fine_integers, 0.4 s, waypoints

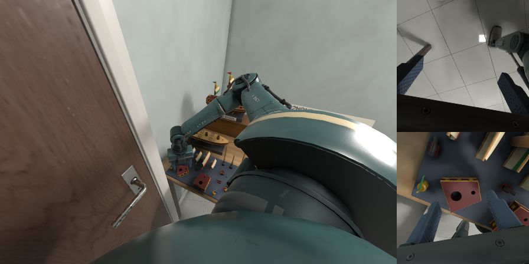R 398 -300 60, 0 0 -100, -59 -81 0, 67. L 75 426 76, -1 1 -100, -1 -100 -1, 110. Base. Head -49 41. Camera 84 -63 626, 49 -57 -66, -75 -66 0
39799,-30011,5975,-29875,9658,77,6674,7544,42591,7621,-31269,117,164,11000,0,0,0,-8539,7221

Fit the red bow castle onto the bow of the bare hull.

39922,-29969,2713,-29874,9658,59,6674,7573,42588,7624,-31269,120,168,11000,-20,3,0,-8535,7219
